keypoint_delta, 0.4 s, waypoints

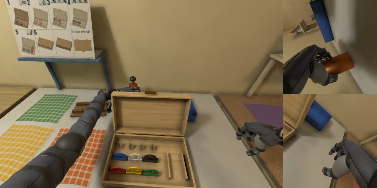R 379 423 236, 0 100 -1, 3 1 100, 27, tips 15 18 124, 15 76 125, 6 44 75, -10 40 66, -22 39 59. L -56 509 662, 26 38 89, -96 0 28, 49, tips 16 -15 124, 22 -79 125, 4 -80 125, -12 -80 121, -27 -86 109. Base. Head 1 38. Camera 575, 0 62 79, 100 0 0

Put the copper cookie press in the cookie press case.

R500500500500500504499500495t500500500i500498500m501500501r500500500l500500500 L492457494514498497486498505t502464490i499520496m500512497r500506499 B500500500
